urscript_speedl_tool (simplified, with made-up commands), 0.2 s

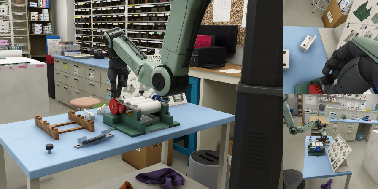R -114 291 1292, -3 99 -15, 16 15 98, 18, tips 14 36 148, 33 72 150, 9 75 150, -14 51 67. Base. Camera 420, 0 22 98, 100 -2 0

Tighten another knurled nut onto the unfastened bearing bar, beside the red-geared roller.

speedl(in_tool([0.000, 0.000, 0.000, 0.00, 0.00, 0.00]), a=5)
rq_move(200)
set_thumb([0.005, -0.033, 0.002])
set_index([0.000, 0.033, 0.001])
set_middle([0.000, 0.028, 0.001])
set_ring([0.000, -0.002, 0.008])
set_base([0.000, 0.000, 0.00])
